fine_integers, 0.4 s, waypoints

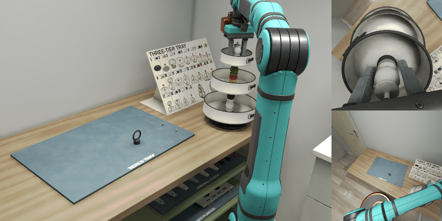R 630 -1 1057, 1 -1 -100, -24 97 -1, 42. Camera -835 310 1497, 90 -2 -43, 0 -100 4
63011,-76,105704,-3766,31132,-176,4239

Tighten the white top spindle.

63084,-94,105687,-19570,24532,-192,4239
